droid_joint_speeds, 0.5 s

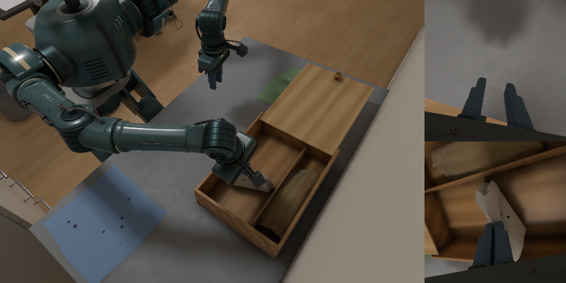R joints 97 7 -95 38 -67 78 31, 643 -37 114, 9 35 -93, -1 -93 -36, 2. L joints 122 45 -112 117 -69 82 75, 388 170 125, -1 1 -100, 15 -99 -1, 28. Torso joints 257. Base. Camera 833 -355 739, -40 43 -80, 79 62 -6

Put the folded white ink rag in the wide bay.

[0.00, 0.05, -0.03, 0.07, -0.03, -0.01, 0.01, 1.00, 0.00, 0.00, 0.00, 0.00, 0.00, 0.00, 0.00, 0.75, 0.000, 0.000, 0.000, 0.000]
